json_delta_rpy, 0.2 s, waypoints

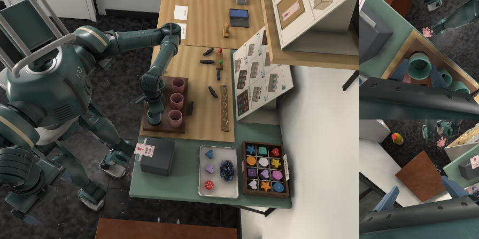R 356 -322 317, 0 0 -100, 0 100 0, 110. L 358 161 73, 1 0 -100, -77 64 0, 54. Base. Camera 719 -362 1031, -23 49 -84, 88 48 4

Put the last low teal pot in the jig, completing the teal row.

{"left": {"position": {"x": 0.1, "y": -1.2, "z": -4.2}, "grip": 0.44}, "base": {"forward": -0.1, "left": 0.2, "turn_left": 0.0}}
